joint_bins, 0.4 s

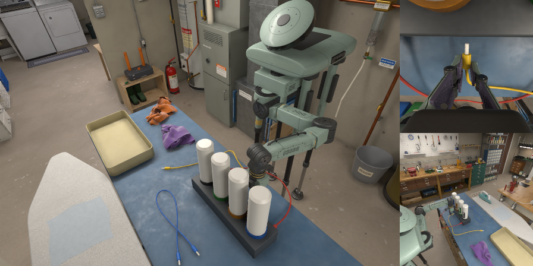R joints -87 100 81 98 -101 -98 -10, 635 304 41, 0 0 -100, -5 -100 0, 13. Torso joints 604. Base. Camera 1136 698 922, -42 -65 -64, -79 61 -9

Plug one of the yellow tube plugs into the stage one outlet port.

136 128 129 118 128 126 128 1 128 128 128 128
